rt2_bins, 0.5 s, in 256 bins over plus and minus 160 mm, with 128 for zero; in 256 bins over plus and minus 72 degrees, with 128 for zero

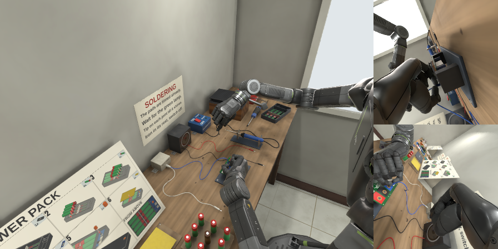R 526 -61 956, 39 34 -86, 2 93 37, 0, tips 25 44 80, 17 46 124, 6 44 75, -10 40 66, -22 39 60. L 442 18 858, 82 -47 -33, 50 87 0, 0, tips 15 -37 106, 19 -54 109, 7 -45 63, -11 -43 56, -22 -41 51. Base. Camera 200 607 1487, 49 -67 -56, -83 -55 -7

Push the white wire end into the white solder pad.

0 128 128 128 128 128 128 255 128 128 128 128 128 128 128 128 128 128 128 128 128 128 128 128 128 128 128 128 128 236 130 132 128 127 121 128 128 129 134 128 130 132 128 129 132 128 128 128
